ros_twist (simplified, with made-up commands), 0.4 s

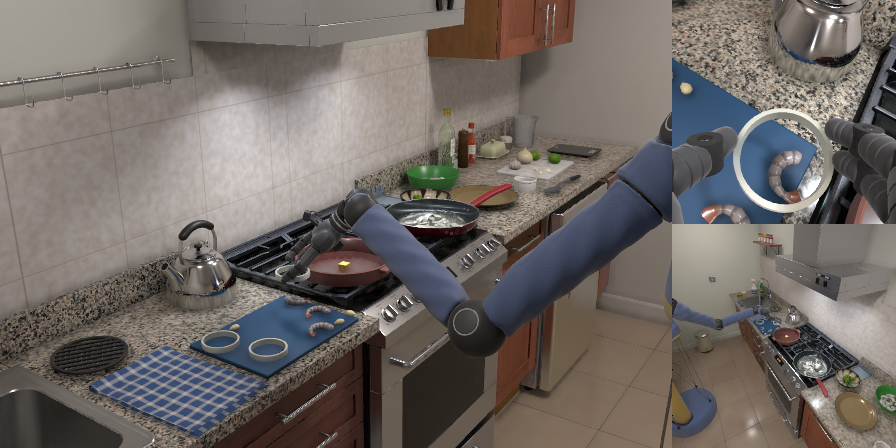R 850 -780 1035, 68 -22 -70, -23 -97 8, 80, tips 0 -52 177, 15 45 178, -15 55 178. Base. Camera 869 1058 1780, -7 -94 -32, -100 8 -3

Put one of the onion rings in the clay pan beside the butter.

twist: {linear: {x: -0.100, y: -0.195, z: 0.005}, angular: {x: 0.00, y: -0.01, z: 0.15}}
gripper: {position: 0.066}
thumb: {thumb_x: 0.000, thumb_y: 0.004, thumb_z: 0.000}
index: {index_x: 0.000, index_y: 0.000, index_z: 0.000}
middle: {middle_x: 0.000, middle_y: -0.002, middle_z: 0.000}
cmd_vel: {linear: {x: 0.000, y: 0.000}, angular: {z: 0.000}}
